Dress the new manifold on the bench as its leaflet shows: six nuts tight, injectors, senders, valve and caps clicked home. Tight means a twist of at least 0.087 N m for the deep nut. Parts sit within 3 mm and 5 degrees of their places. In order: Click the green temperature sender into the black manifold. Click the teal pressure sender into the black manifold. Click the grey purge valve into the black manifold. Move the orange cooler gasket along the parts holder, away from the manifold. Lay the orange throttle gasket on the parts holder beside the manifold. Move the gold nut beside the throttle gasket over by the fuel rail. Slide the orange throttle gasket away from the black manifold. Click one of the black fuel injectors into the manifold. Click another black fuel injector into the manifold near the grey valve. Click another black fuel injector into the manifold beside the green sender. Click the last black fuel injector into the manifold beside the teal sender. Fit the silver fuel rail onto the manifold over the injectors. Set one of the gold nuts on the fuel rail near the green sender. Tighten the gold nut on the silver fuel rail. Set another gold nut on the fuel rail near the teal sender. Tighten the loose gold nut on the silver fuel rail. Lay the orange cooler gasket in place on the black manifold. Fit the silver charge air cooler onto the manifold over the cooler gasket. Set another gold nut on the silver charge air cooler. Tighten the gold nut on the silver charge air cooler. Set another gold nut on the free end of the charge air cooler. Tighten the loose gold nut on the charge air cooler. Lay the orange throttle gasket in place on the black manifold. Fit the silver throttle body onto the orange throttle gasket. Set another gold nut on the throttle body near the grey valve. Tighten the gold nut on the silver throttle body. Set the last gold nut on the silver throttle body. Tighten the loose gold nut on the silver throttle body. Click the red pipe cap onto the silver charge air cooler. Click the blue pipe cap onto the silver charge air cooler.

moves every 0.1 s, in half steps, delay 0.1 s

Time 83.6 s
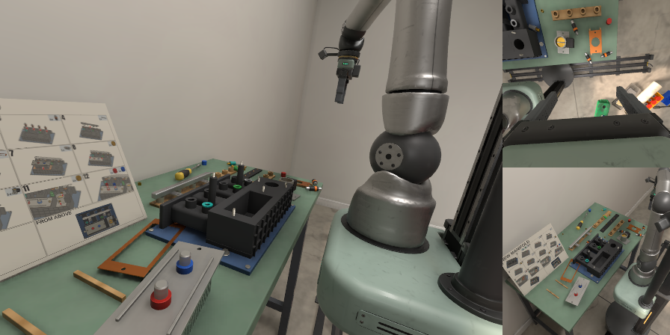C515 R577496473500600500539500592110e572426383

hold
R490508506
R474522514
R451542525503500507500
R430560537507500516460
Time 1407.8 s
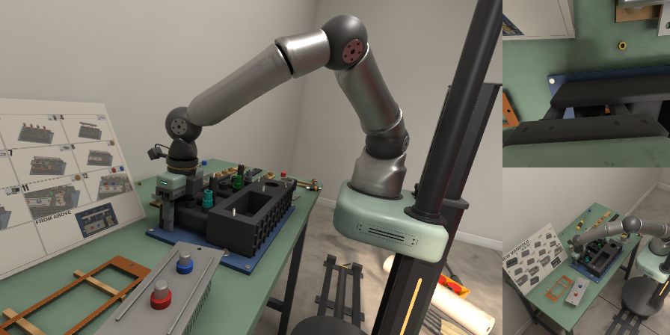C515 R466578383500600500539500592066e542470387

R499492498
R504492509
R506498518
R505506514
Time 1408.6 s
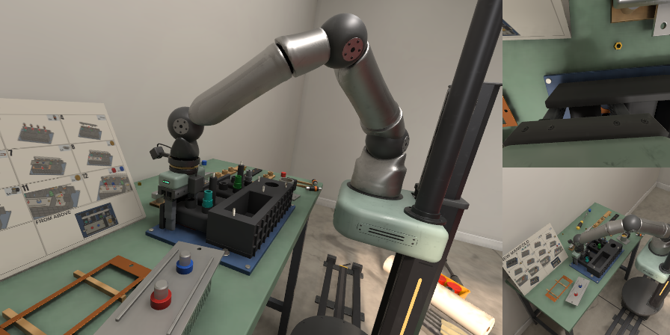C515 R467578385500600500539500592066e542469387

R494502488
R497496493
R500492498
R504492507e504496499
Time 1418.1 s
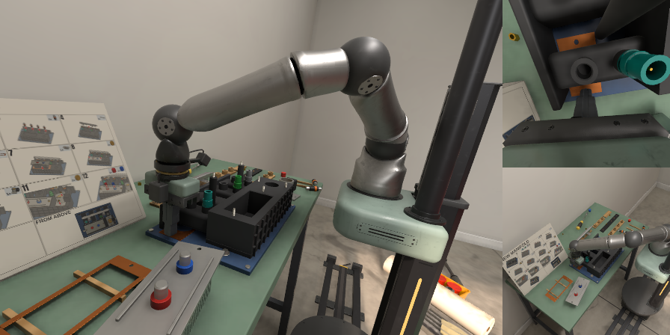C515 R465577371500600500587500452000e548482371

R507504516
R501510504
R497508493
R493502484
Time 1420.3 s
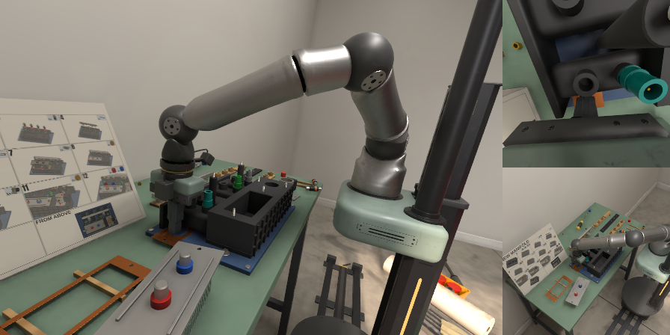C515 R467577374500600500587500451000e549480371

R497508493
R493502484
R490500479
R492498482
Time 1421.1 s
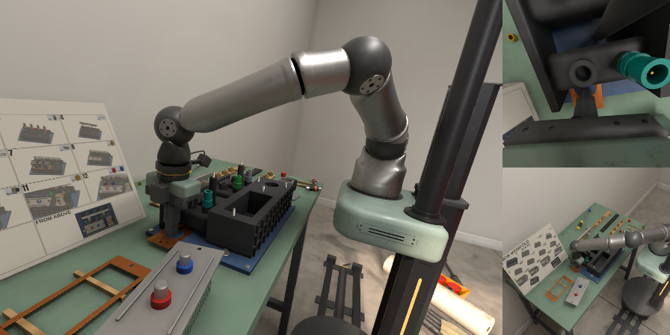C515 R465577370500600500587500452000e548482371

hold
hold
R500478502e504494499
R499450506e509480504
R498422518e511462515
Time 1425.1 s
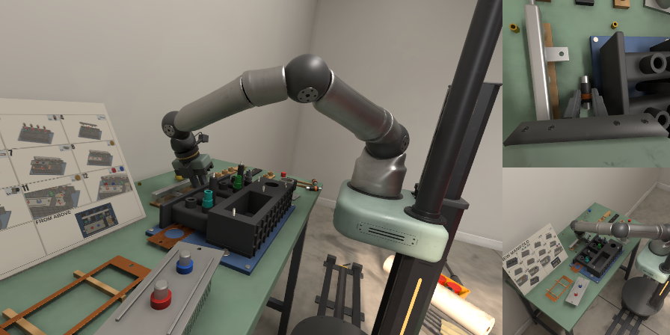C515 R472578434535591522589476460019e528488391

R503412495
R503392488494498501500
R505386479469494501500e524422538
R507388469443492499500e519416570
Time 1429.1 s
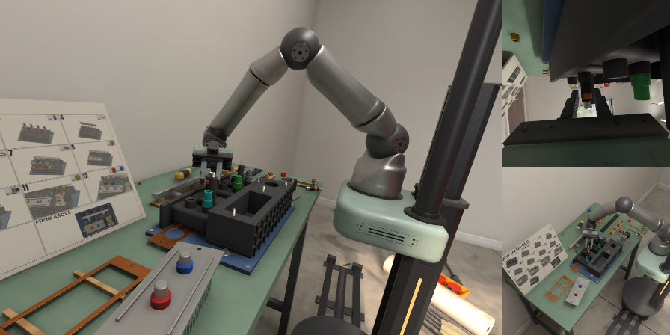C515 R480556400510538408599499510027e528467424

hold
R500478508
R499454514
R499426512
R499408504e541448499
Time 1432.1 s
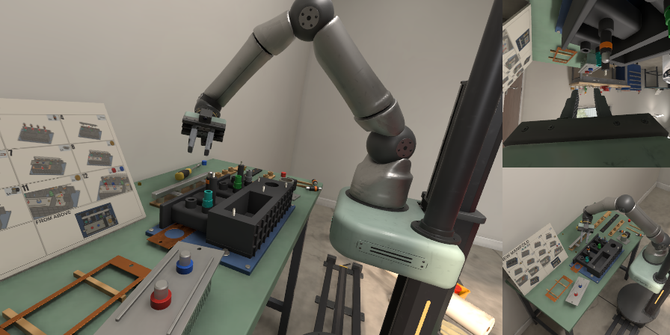C515 R474536397505547412598515513027e530452408

R549526616535482551500e535468525
R551526617536482549500e535470525
R553528615537480546500e533474526
R555528616538476542500e531476526
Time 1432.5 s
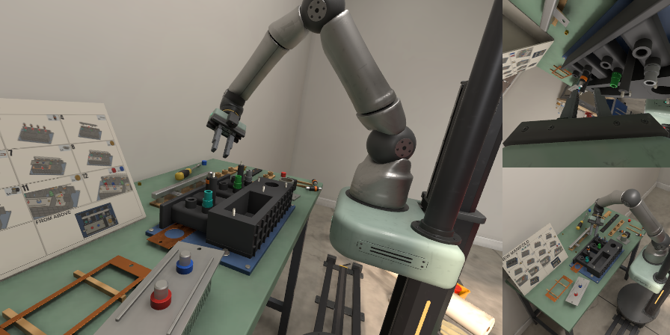C515 R484541422493566426584545532027e537446414

R558528614540474538500e531478526
R560526613541474536500e531480528
R564528612541472534500e529484527
R565530608542472532500e526486529
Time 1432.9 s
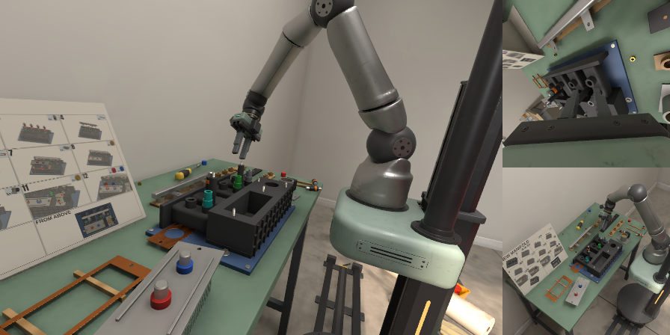C515 R497547447482582445560554560027e543441421

R570530605543470528500
R575532602545468525500
R581536595546468523500
R585540584546468521500e527492535
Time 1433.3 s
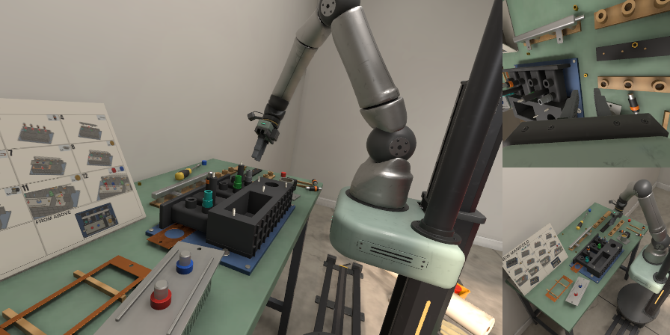C515 R512554471472590468532540586027e550438428

R588548562540472513500
R584554536531478509500
R561548504519488505500
R537536482
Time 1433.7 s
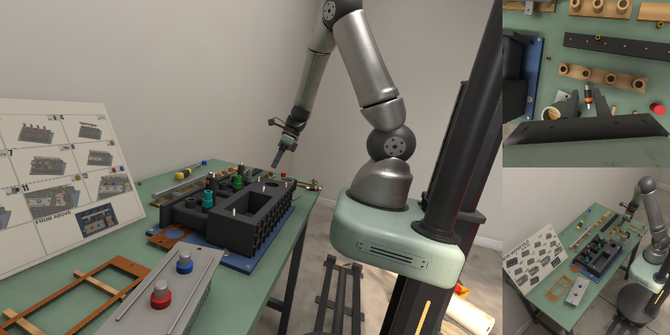C515 R531564485465593488509516598027e554438437

R515518481
hold
hold
hold
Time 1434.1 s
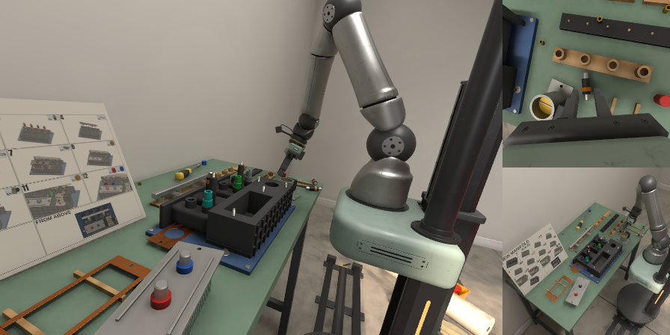C515 R536569482465593491508513599027e555438439

hold
hold
R500502502
hold
hold
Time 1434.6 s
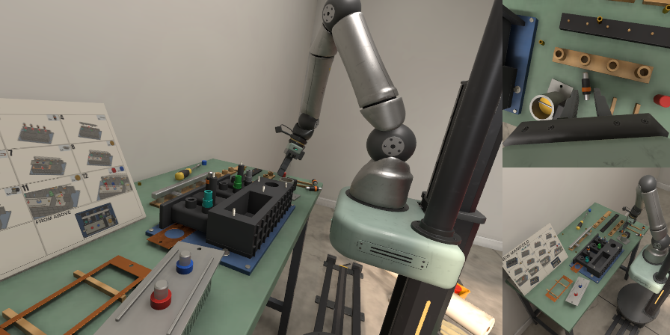C515 R536569482465593491508513599027e555438439

hold
R497514497502500500500
R495528495
R495532495
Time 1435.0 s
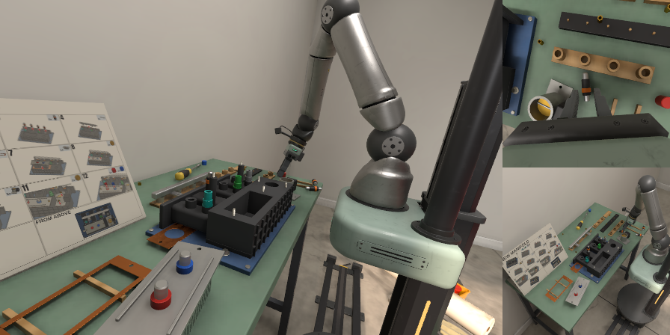C515 R536571482465593491508512599027e554439440

R495532497500502500500
R495530497
R495524497
R499512498
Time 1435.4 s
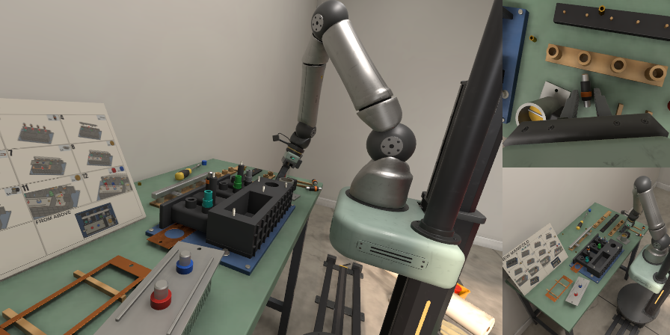C515 R534578481465593492509512599027e549443444

hold
R500500500
R500500500500500500473
hold
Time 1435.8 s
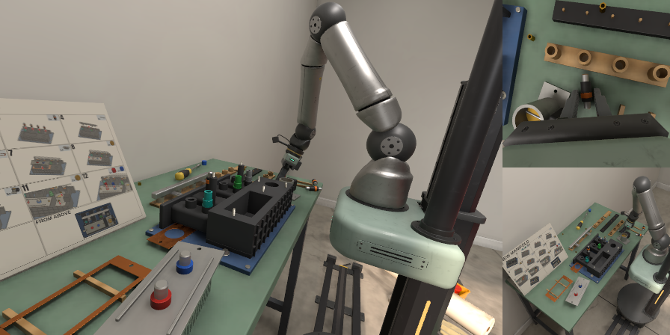C515 R534579481465593492509512599023e548444445

R500500500
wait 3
R497478497498502500500
R492458492492506500500e522474468
R481446477476520498500e519476461
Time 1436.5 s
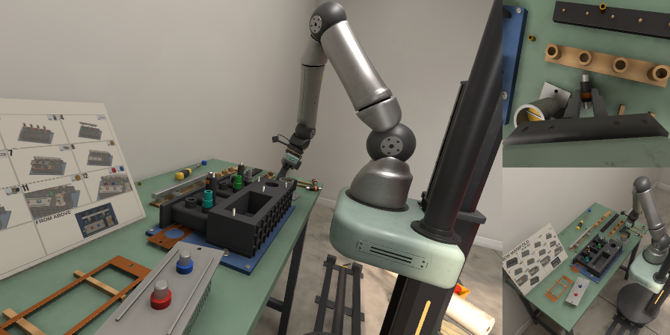C515 R534577481465593492510513599019e549443444

R468442462458536494500e514482466
R460444452445546489500e502490472
R455448444438552483500e490500481
R452452442435552479500e482506488
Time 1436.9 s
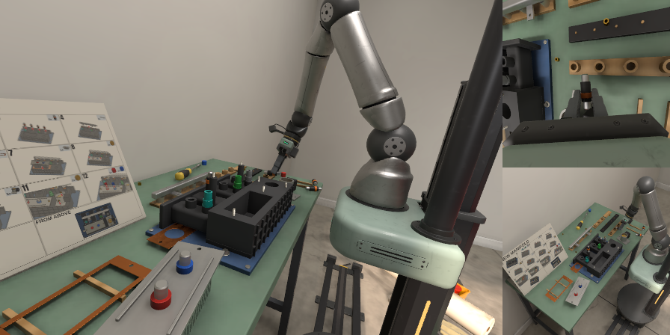C515 R528565473465590474533538587019e552438436

R451456439436550475500e477512493
R449460439435548468500e470516495
R449460437436546465500e468520497
R449464437438542459500
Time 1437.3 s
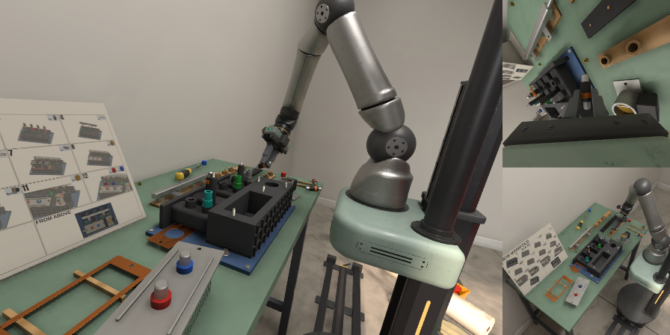C515 R517555460466578447569559542019e547441433

R447466436439538455500
R445472438440534451500
R447476438440530449500
R450488441448524451500
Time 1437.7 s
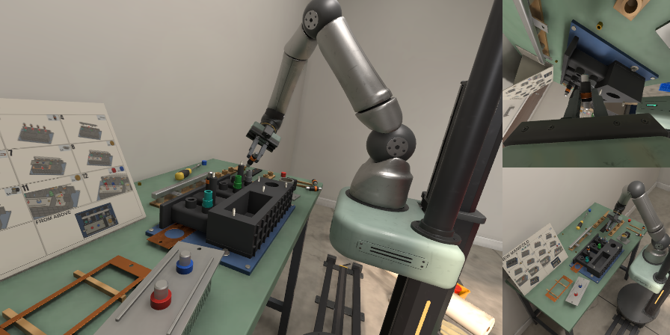C515 R505548446471558424592539495019e539446433

R455500448457518457500e454540495
R467514464472510471500
R480524479487504487500
R492516492495502495500
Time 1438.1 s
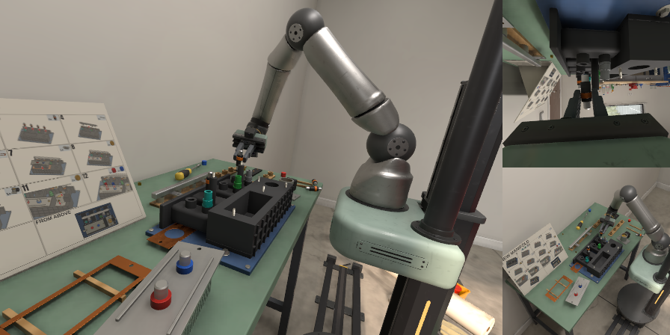C515 R496548435476540412597504475019e530454432

R497506497
hold
hold
R501508502
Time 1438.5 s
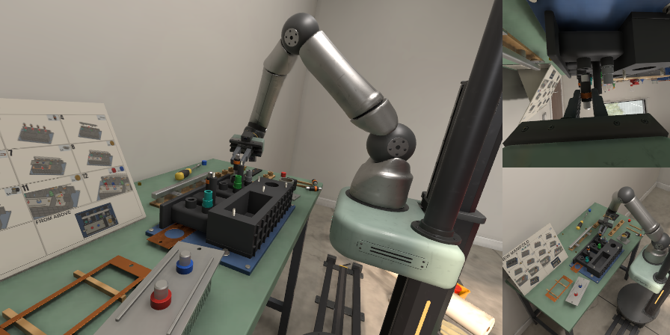C515 R495550434476539411597501474019e528456433

R501516502502500500500
R500520500
R500520498
R500520500
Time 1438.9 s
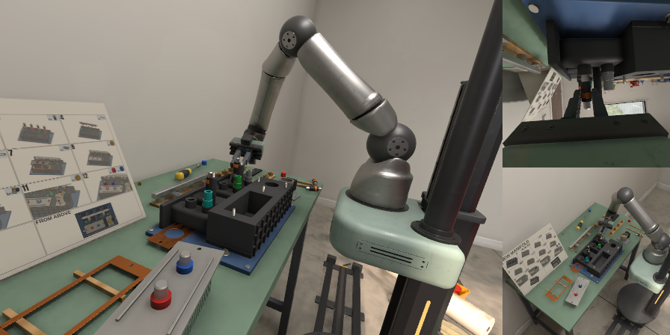C515 R495553434476539411597501474019e527458433

R500518500
R499518498
R499520496
hold
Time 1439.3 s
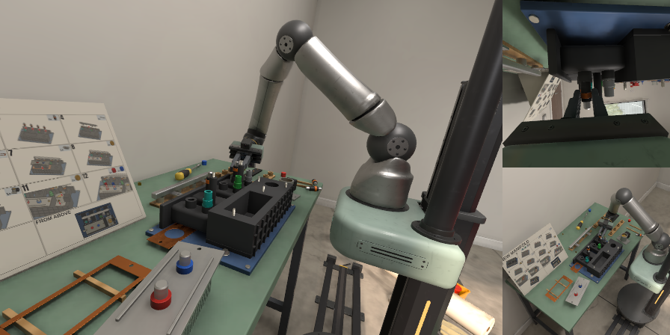C515 R495556434476538411597502474019e525460435

hold
R500508498
R502500500
R502498500
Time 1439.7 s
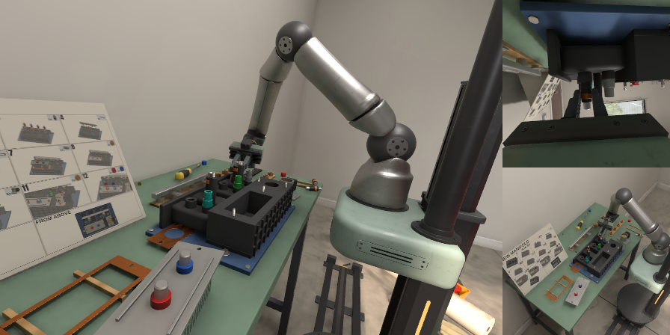C515 R495556434476538411597501474019e525461435

hold
hold
R500498500500500500510
R502498500500500500508
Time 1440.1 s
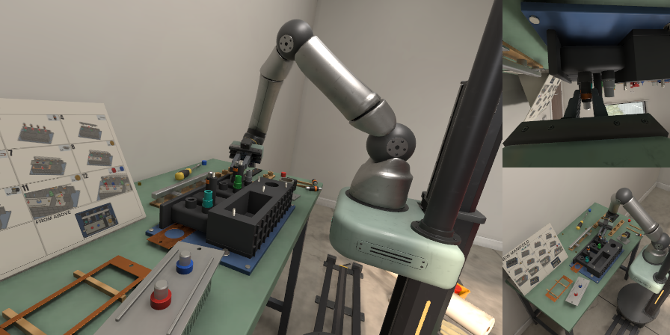C515 R495556434476539411597501474019e525460435

hold
R500500500
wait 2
R503492515
R506480526
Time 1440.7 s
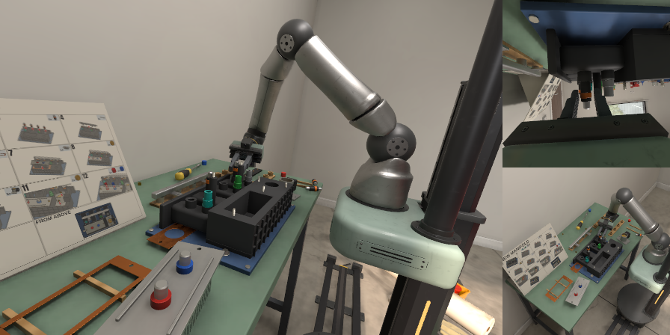C515 R495555434476539411597501474027e526460435

R508456520e520476494
R503432507e533458481
R500412500e547446476
R500406500e553444477
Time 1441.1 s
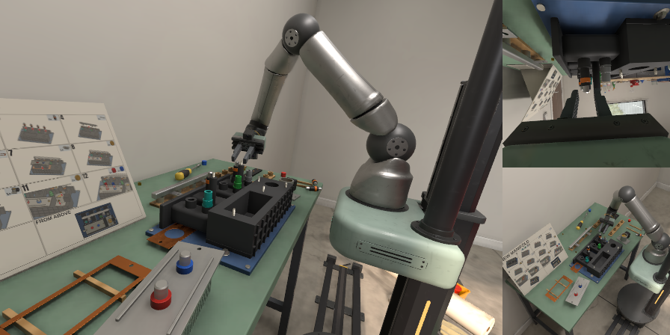C515 R496546437476539411597501474027e530455434

R500424498e545456482
R500448500e531472489
R500474502
R500492500
